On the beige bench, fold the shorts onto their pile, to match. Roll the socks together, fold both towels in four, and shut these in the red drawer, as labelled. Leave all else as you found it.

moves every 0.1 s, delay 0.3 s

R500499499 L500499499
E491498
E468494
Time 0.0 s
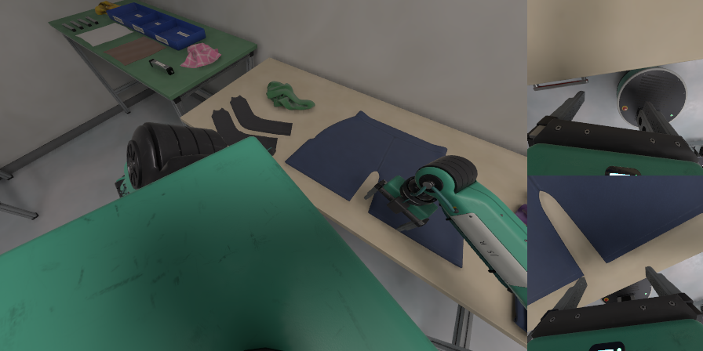C559 R592633298501600500555500416110e626591213 L489661334499600500555501416110e401625313 E557559

E435489
E403483
E378478
E366476
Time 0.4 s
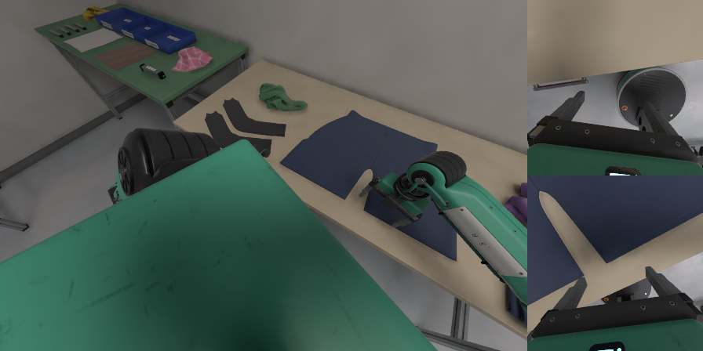C558 R587633305501600500561500421110e627591222 L482661333499600500561501421110e395625306 E552558

E367476
E382479
E411484
E447490
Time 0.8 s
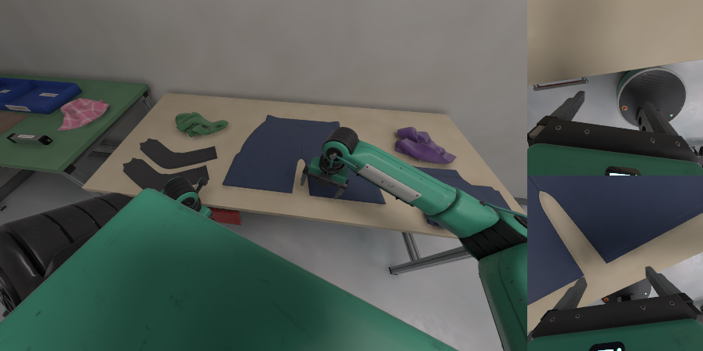C554 R548635335500600500589500455110e620593277 L441662315499600500589501455110e375626253 E527554

hold
hold
hold
hold
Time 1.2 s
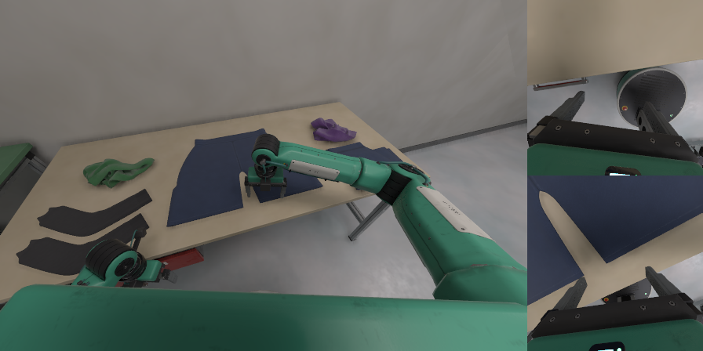C549 R499636345500600501600500498110e589594325 L411664281499600499600501498110e378628196 E501549

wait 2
E498500
E481499
E452497
E419494
E394492
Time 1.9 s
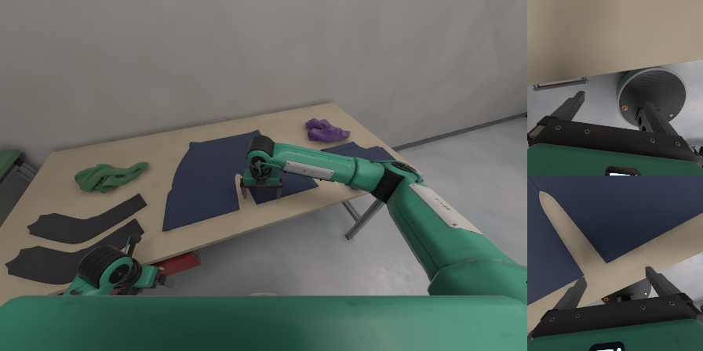C549 R497636345500600501600500500110e587594327 L410664279499600499600501500110e379628194 E500549

E385492
E394493
E420494
hold
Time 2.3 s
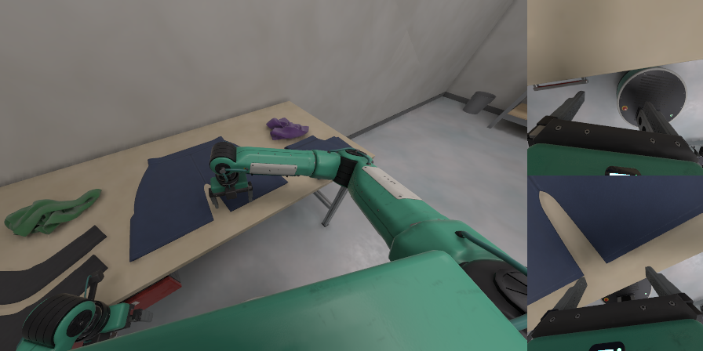C548 R465636340500600501596500528110e557594348 L401664252499600499596501528110e395628161 E483547

hold
hold
hold
hold
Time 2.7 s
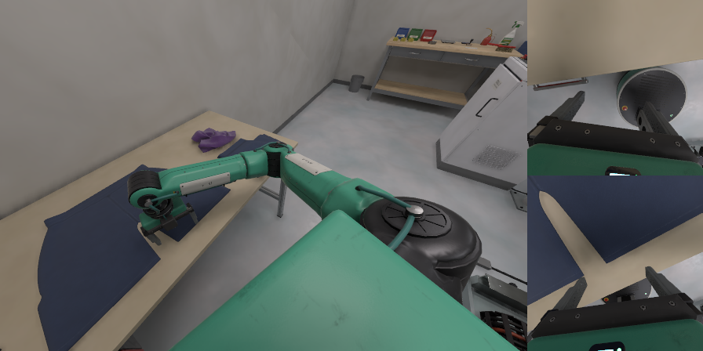C546 R427637319500600501578500562110e509595361 L401665213500600499578501562110e430629127 E461546

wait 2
L501498500
R501494500e500495500 L501494500e499495501
R501488500e500489500 L501488499e500489500
R502481499e500483500 L501482499e500483500
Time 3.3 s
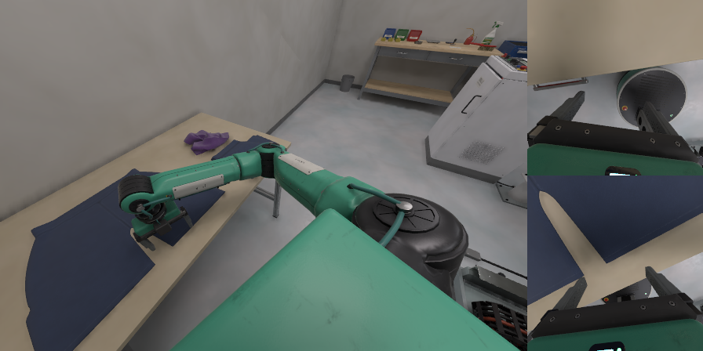C546 R425637317500600501577500564110e506595361 L401665211500600499577501564110e432629126 E460546

R502477499e500479500 L502477500e498481501
R501474500e499477501 L501474500e497480502
R501475500e499477501 L501475500e497480502
R501478500e500480500 L501478500e498481501
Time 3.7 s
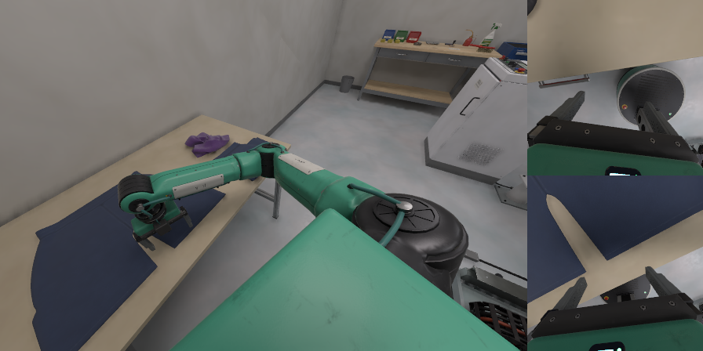C546 R425636317500600501577500564110e506596361 L401664211500600499577501564110e432630126 E460546

R501479500e500480500 L501478500e499481501
R501481500e500481500 L501480500e500480501
R502480500e500480500 L502480500e499480501
R502478500e500479500 L502479500e499480501
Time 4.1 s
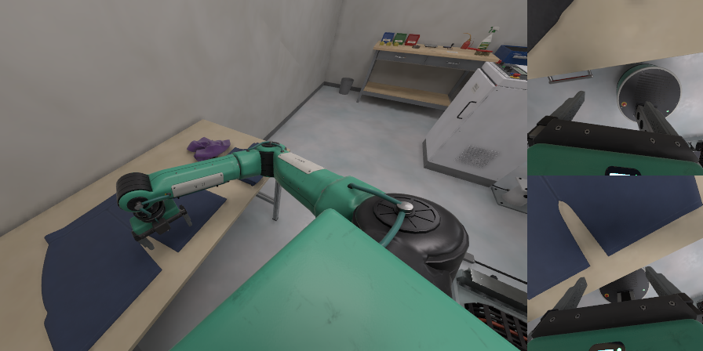C546 R425635317500600501577500564110e506595361 L401663211500600499577501564110e431630126 E460546

R501479500e500480500 L501479500e499480501
R501480500e500480500 L501479500e499480501
R501479500e500480500 L501479500e499480501
R502478500e500479500 L501479500e499480501
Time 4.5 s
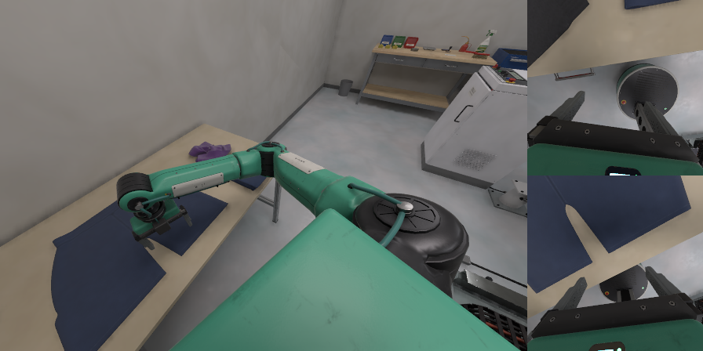C546 R425635317500600501577500564110e506595361 L401663211500600499577501564110e432630126 E460546

R502481499e500481500 L501481500e500480501
R501485500e501482499 L502484500e502480500
R501491500e501489499 L502491499e501487500
L501497499
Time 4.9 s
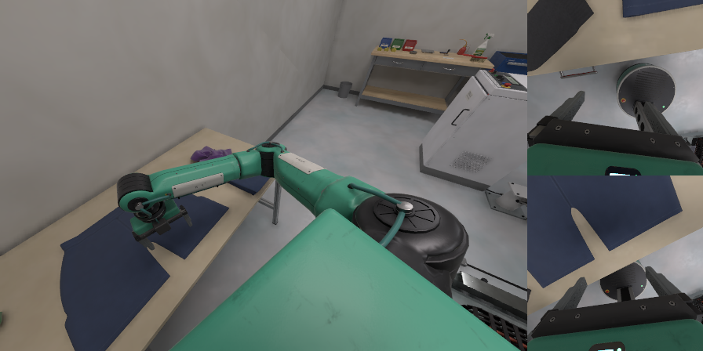C546 R425636317500600501577500564110e506595361 L401663211500600499577501564110e432630126 E460546

hold
hold
hold
hold
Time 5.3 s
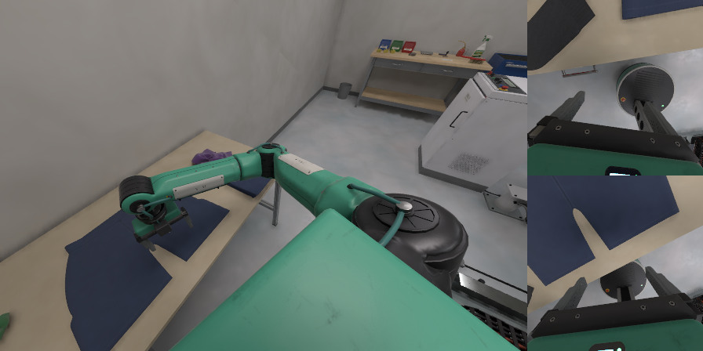C546 R425637317500600501577500564110e506595361 L401665211500600499577501564110e432628126 E460546

R512501499 L499498503e491499502
R523504499 L496497506e482498504
R534508499 L493496510e473497505
R541511499 L491495512e466494506
R545511499 L489495513e464492506
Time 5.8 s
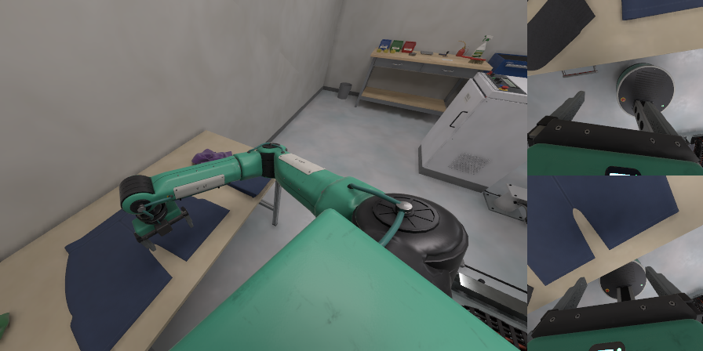C546 R427638317500600501577500564110e508595362 L401665211500600499577501564110e431628126 E460546

R545511499 L490495513e465491506
R544511499 L490495512e466491507
R545512498 L490495512e467489507
R544511498 L490496512e470489508
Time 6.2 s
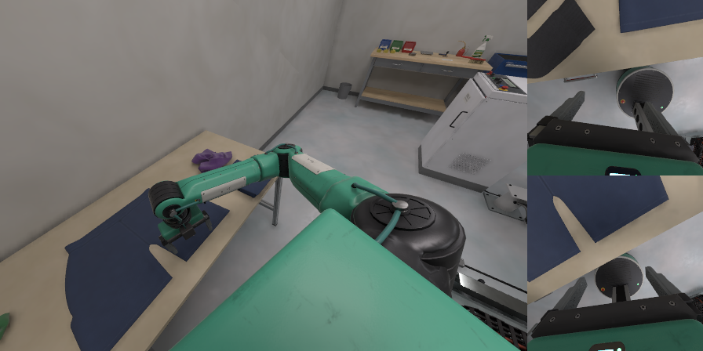C546 R444642316499600501577500564110e522598365 L396663216500600499577501564110e418626128 E460546

R545511499 L490496512501501500500e471488509
R544511499 L490495512e473489509
R544511499 L489495513e479495512
R545512498 L489495513e485501514
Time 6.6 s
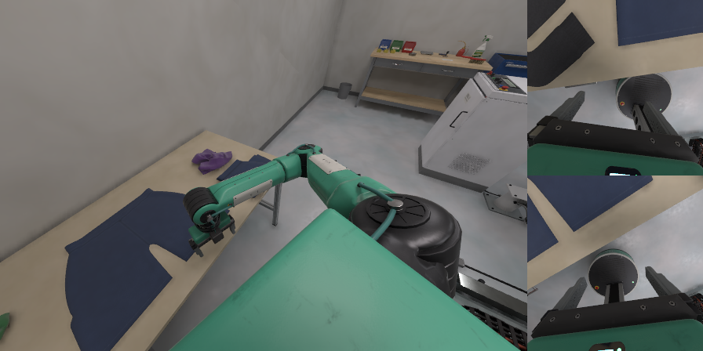C546 R463648316499600501577500564110e540600367 L391662222499600499577501564110e403621131 E460546

R545512498 L490496512e484498513
R545511498 L490496512e480493512
R542510498 L490496512e484496512
R533508499 L492496509
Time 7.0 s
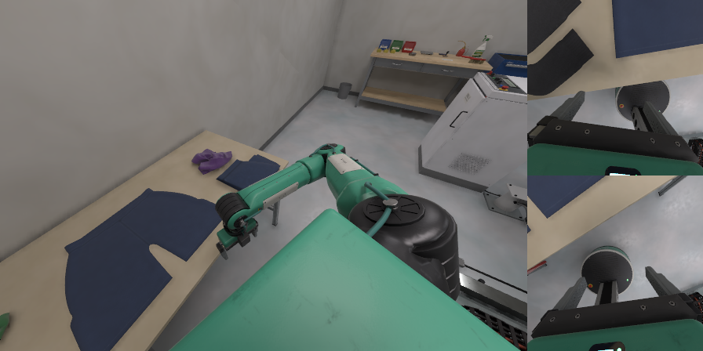C546 R482653315499600501577500564110e560599366 L386660227500600500577500564110e394618136 E460546

R523506499 L495497506
R512503499 L497498503
hold
hold
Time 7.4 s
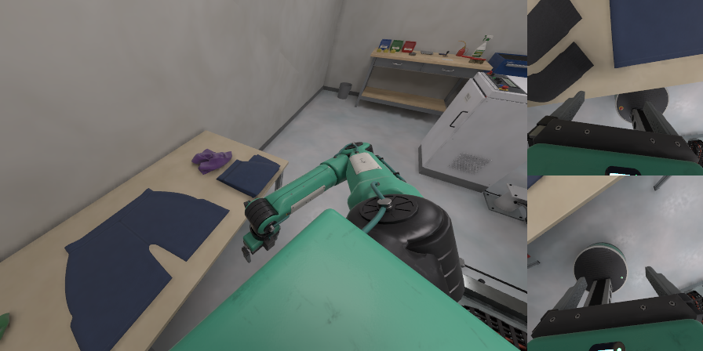C546 R499658315499600500577500564110e578595362 L382659233500600500577501564110e387617141 E460546

hold
hold
hold
L502499499
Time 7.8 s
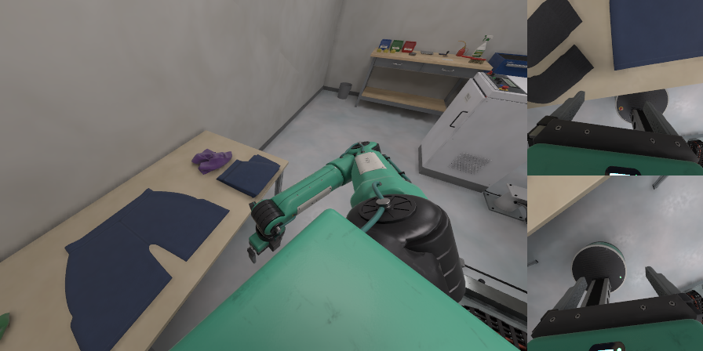C546 R502659315500600500577500564110e582594361 L381658234500600500577500564110e387617142 E460546

R501499499 L502499498
hold
hold
hold
B502500503
